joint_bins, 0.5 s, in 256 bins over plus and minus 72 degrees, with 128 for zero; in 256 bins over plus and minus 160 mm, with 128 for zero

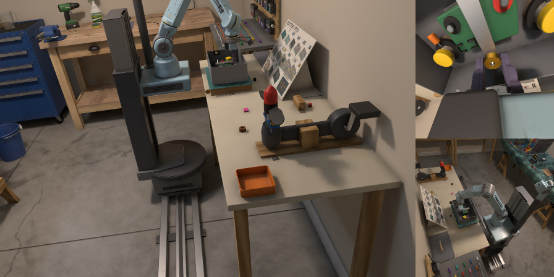R joints -2 28 -41 118 14 50 119, 429 -213 951, 0 0 -100, 15 99 0, 24. Torso joints 499. Base. Camera 226 -1924 1539, 1 85 -52, 99 -7 -11

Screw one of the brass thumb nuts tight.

105 139 95 132 149 139 207 0 128 128 128 128
